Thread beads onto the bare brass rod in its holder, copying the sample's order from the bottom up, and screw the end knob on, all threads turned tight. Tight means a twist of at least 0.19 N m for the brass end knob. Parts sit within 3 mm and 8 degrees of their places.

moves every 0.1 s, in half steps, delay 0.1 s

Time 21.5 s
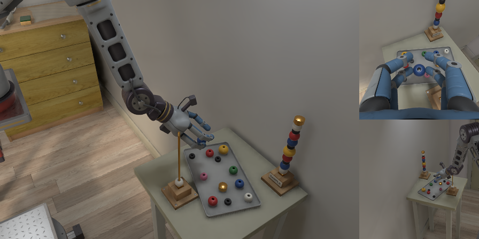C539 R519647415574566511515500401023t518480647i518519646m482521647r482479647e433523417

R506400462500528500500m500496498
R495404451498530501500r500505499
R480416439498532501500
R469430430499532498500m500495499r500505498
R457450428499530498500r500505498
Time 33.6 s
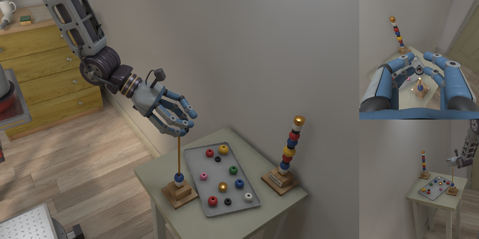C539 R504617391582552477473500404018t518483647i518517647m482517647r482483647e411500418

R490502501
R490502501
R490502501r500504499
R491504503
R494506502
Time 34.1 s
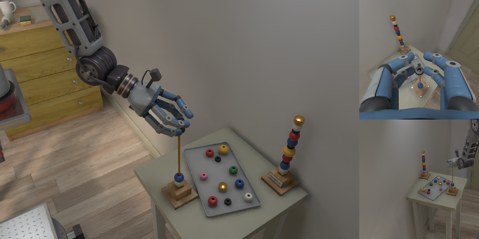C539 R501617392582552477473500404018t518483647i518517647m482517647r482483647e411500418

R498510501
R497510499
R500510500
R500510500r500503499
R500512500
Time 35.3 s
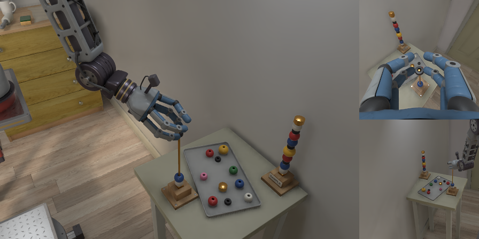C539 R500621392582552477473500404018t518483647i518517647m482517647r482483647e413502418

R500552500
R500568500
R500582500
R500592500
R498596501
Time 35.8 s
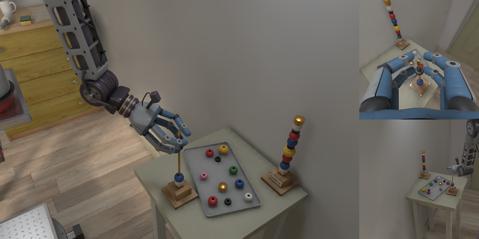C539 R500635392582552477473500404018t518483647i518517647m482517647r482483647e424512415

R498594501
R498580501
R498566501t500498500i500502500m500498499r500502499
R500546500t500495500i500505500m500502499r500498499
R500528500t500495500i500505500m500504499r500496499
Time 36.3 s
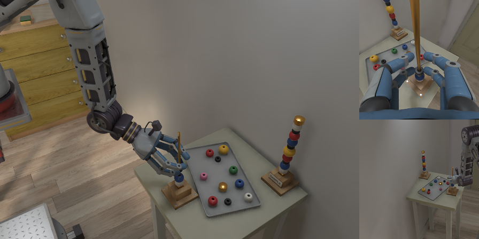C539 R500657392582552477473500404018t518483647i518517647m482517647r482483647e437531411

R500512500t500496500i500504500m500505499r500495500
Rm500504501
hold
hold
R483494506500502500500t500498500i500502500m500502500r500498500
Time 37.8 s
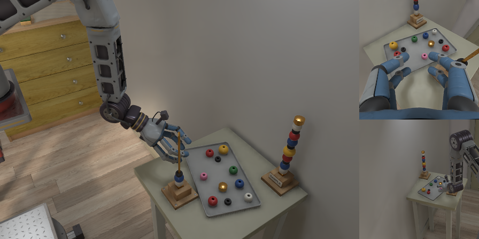C539 R505666418580558487484499401039t518472647i518527647m482528647r482473646e443536427

R592508563501484510500
R588516558501484510500
R577522549501486508500
R554526532502490506500
R529526517
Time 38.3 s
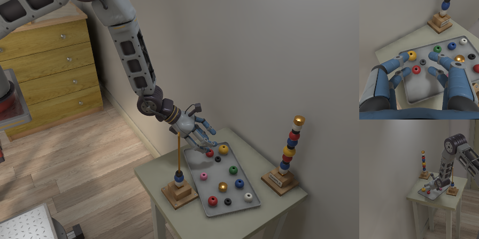C539 R527670433576565498498499400039t518472647i518527647m482528647r482473646e445540435

R510518505501498502500
R503510503
R500502500
R500502500
hold
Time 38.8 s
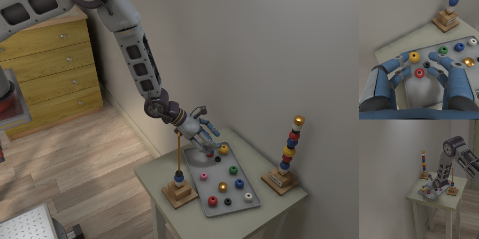C539 R529673435575566499499500400039t518472647i518527647m482528647r482473646e447544436

hold
R500512500
R498526501
R498534501
R497536499
R499530498
R498522501t500502500i500498500m500498500r500501500
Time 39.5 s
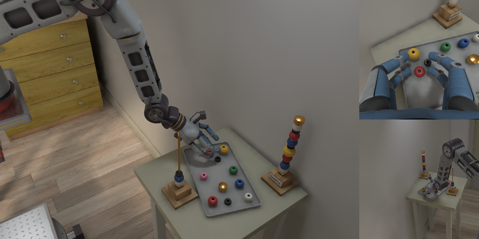C539 R529679435575566499499500400039t518472647i518527647m482528647r482473646e449550436

R500512500t500505500i500495500m500495500r500504500
R500508500t500505500i500495500m500495500
Rt500505500i500495500m500495500r500504500
Rt500504500i500496500m500496500r500504500
Rt500502499i500497499m500497499r500502500
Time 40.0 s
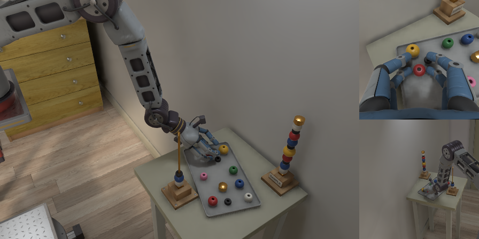C539 R529683434575566499499500400029t518478647i518522647m482523647r482477646e450553436

Rt500505498i500493497m500492497r500507498
Rt500505498i500492497m500491497r500508497
Rr500508498
R500498500i500497500
R499488498
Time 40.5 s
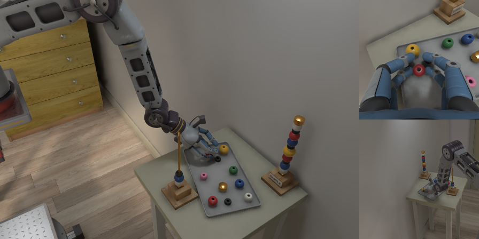C539 R529683434575566499499500400013t518484645i518514644m482520646r482479646e450553436

R501472496t500496502i500507503m500500501r500502501
R499448485500502500500
R495428474500504500500r500503500
R492418460500508500500r500504499
R491414452500508500500m500498500
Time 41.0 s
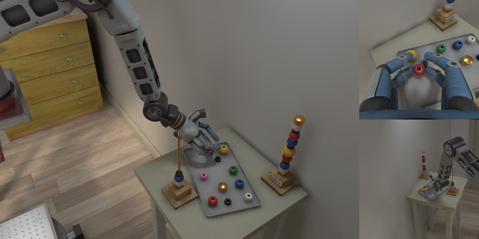C539 R528673432575566498498500400022t518481646i518519647m482522647r482478647e447544434

R493410450500510500500m500497500r500504499
R492408448500510500500m500496499
R493410451500508500500r500504499
R493410450500508500500
R489410451500510500500m500495499
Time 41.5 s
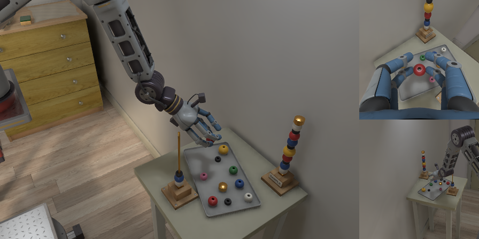C539 R526650419575565492490500401023t518481647i518520647m482522647r482479647e436525428

R486410450500510500500
R481414447500510500500m500495498r500505499
R475420441500510500500m500495498
R463428437500510500500m500495498
R455438433500512500500m500495498r500505498
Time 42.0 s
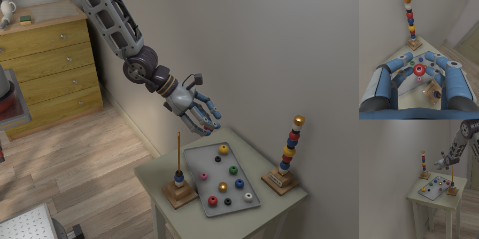C539 R521627405574565486481500402023t518481647i518520647m482521647r482479647e422509423

R447454440498512501500m500494498r500506498
R446468451498510501500
R456484471500506500500r500506498
R468496488
R485504499
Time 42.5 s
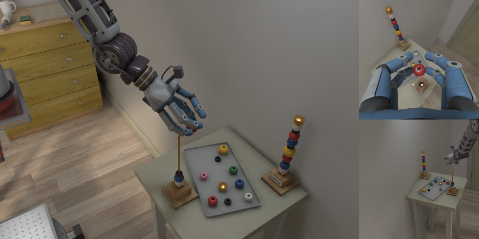C539 R508616391573565480473500404023t518481647i518520647m482521647r482479647e410499419

R494502500r500507498
Rm500493499
hold
hold
Rm500493498
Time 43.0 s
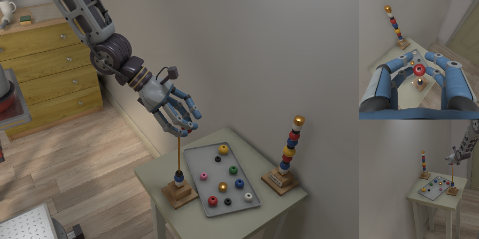C539 R506616391573565480473500404023t518481647i518520647m482521647r482479647e409498419

R498500501
R491500503m500492498r500508498
R480502505
R477502506m500492497r500508497
R480504505
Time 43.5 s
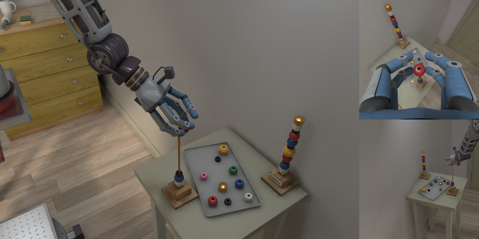C539 R503617391573565480473500404023t518481647i518520647m482520647r482479647e408498419

R486508503
R494512500r500509497
R498514501
R500516500
R500522500
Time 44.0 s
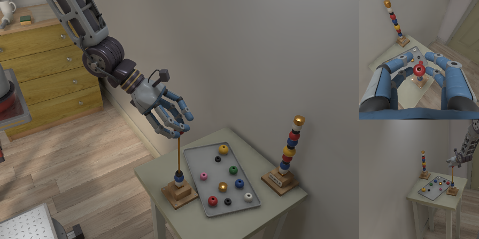C539 R501619392573565480473500404023t518481647i518520647m482520647r482479646e408498419

R500530500
R500548500m500491498
R500562500m500491497r500510498
R500580500
R498588501
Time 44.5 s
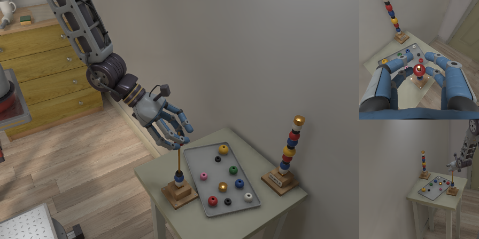C539 R501631392573565480473500404023t518481647i518520647m482520647r482479647e415504417

R498592501r500510497
R498588501
R500578500
R500562500t500498500i500502500m500492498r500509497
R500542500t500494500i500505500m500496498r500505497
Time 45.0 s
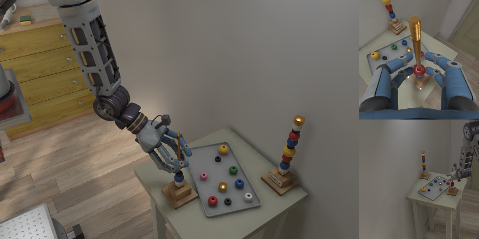C539 R501653392573565480473500404023t518481647i518520647m482520647r482479647e430520413

R500526500t500494500i500506500m500499498r500502497
Rm500499498r500501498
R500504500t500498500m500500499r500500499
Rm500501499r500500499
Rm500501500r500499500
Rm500502500r500499500
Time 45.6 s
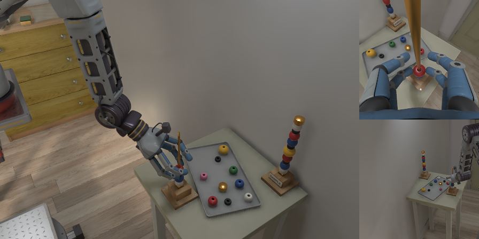C539 R501658392573565480473500404036t518474647i518526647m482522645r482478645e434526412

R500496500t500499500i500502500m500504501r500496501
R502482499501498502500t500495500i500505500m500507501r500492501
R506464500501496502500t500496500m500507501
R518436496501490502500r500495501
R528416496501482504500
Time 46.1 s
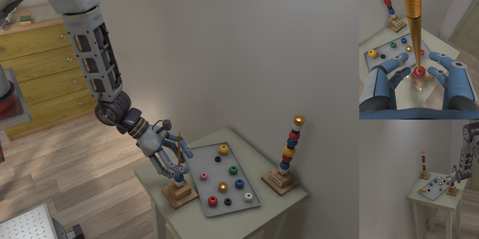C539 R502654392573566481474500403044t518470647i518530647m482529646r482472646e432523412

R540404500502474506500
R550408508502470506500
R557424516500472506500
R560448525500474506500
R565482545499478504500
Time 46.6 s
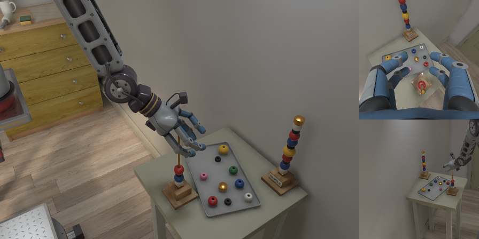C539 R512632394572569496495500400045t518470647i518531647m482531646r482470647e420509412

R568512559501480504500
R562542573501484502500
R553556572500486500500
R546566575501488496500
R540570571501488496500
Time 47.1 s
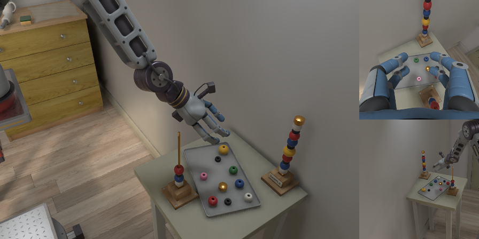C539 R528636409570571508512500401045t518470647i518531647m482531646r482470647e429517418

R534574573501488496500
R531576570502488495500
R527580569502488493500
R525580565502488493500
R521578558501490496500
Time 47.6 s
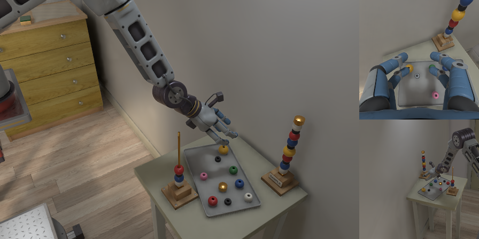C539 R538656428571568516522500402045t518470647i518531647m482531646r482470647e442534425

R515572548501492496500
R510556533501494496500
R504538518501496497500
R502520506
R501510502
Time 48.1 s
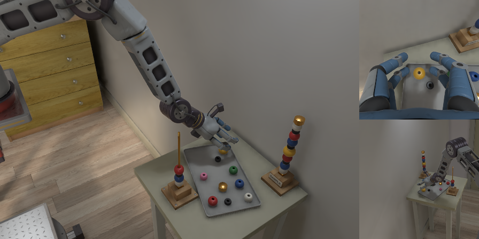C539 R542672439572566521529500404045t518470647i518531647m482531646r482470647e449550430

hold
hold
R497512499
R497524497
R497532497
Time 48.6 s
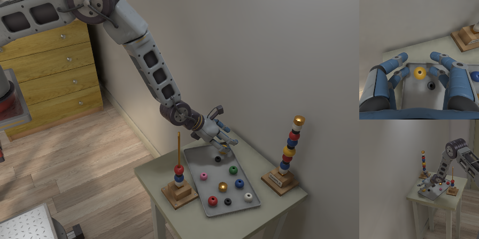C539 R541675439572566522529500404045t518470647i518531647m482531646r482470647e449551430

R499532498
R500528500
R500520500t500502500i500498500m500499500r500502500
R498512501t500505500i500495500m500496500r500505500
R500506500t500505500i500495500r500505500
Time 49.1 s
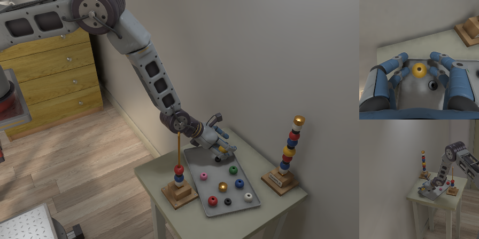C539 R541682439572566522529500404043t518471647i518530647m482530646r482470647e451558429

Rt500505500i500494500m500496500r500505500
Rm500496500r500504500
Rt500502500i500497500m500496500
Rt500503499i500495498m500496499r500505498
Rt500505498i500492497m500492498r500509497
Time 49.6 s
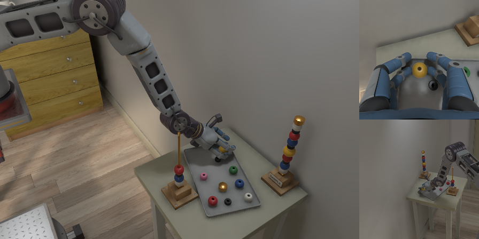C539 R541682439572566522529500404030t518477647i518523647m482525646r482476647e451558429

Rt500500501i500501500m500497500r500501500
Rt500498501i500503502
R500498500i500504502m500496500r500501501
R499488498r500502500
R495472493500502500500m500496500
